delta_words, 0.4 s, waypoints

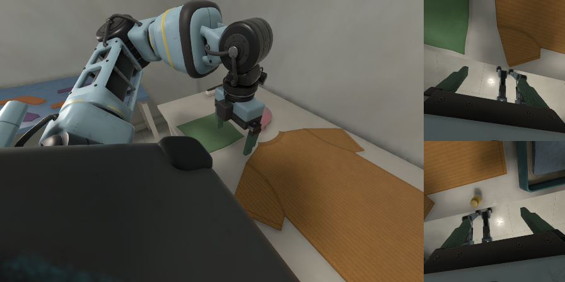R 353 261 -177, 0 100 -1, 54 -1 -84, 110. L 56 266 278, 0 100 1, 54 1 -84, 110. Base. Head 57 46. Camera 505, 0 72 70, 100 0 0

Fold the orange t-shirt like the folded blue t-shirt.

R right 6 down 6 away 2 close 5 L right 2 down 5 near 3 tipnear 1 cw 2 tipleft 1 close 5 B500500500
